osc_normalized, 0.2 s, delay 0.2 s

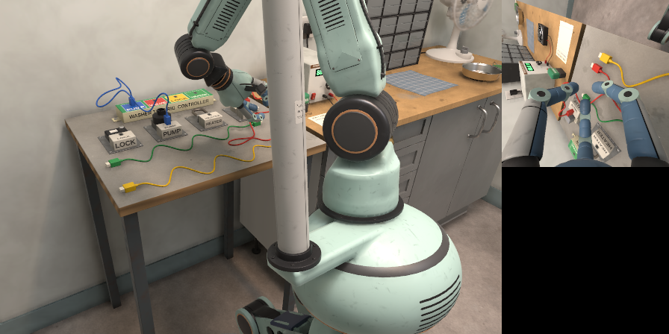R 303 -12 909, 7 -75 -65, 21 65 -73, 25, tips 0 -20 147, 18 10 147, -18 10 147. Base. Camera -489 557 1317, 70 -49 -52, -56 -83 3

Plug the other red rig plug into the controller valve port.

[0.013, -0.028, -0.053, -0.015, 0.037, -0.007, 0.65, 0.000, 0.000, 0.000, 0.000, 0.000, 0.000, 0.000, 0.000, 0.000, 0.000, 0.000, 0.000]
